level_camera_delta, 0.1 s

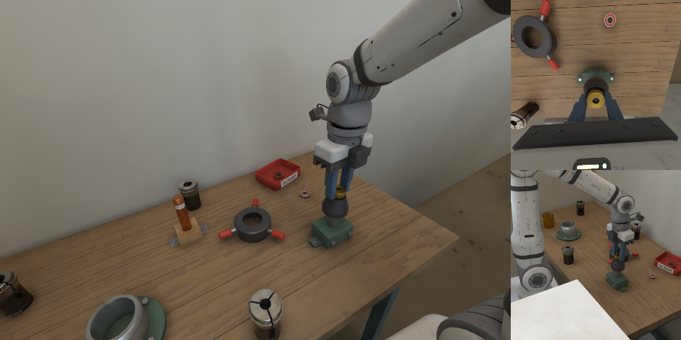R 155 323 410, 0 100 -1, 86 0 51, 33. Base. Camera 468, -4 54 84, 100 7 0

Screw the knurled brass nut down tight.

R500500500500485500515
